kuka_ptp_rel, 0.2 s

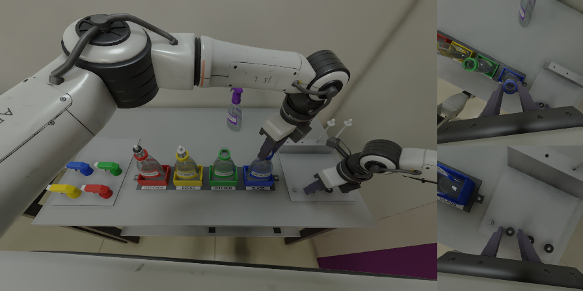R joints 93 68 -124 115 -108 54 -146, 396 -324 775, 13 5 -99, 32 -95 -1, 42. L joints 99 -15 -101 68 -84 85 -60, 435 -127 930, 11 9 -99, 62 -79 0, 38. Torso joints 361. Base. Head 3 52. Camera 145 4 1323, 61 4 -79, 6 -100 0

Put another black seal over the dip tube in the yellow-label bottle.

R: PTP_REL {A1 0.00, A2 -0.02, A3 0.00, A4 -0.05, A5 0.03, A6 -0.02, A7 -0.04}
R: GRIP(23.7)
L: PTP_REL {A1 -0.61, A2 -0.11, A3 -0.51, A4 -0.02, A5 -0.39, A6 -0.55, A7 0.15}
L: GRIP(34.5)
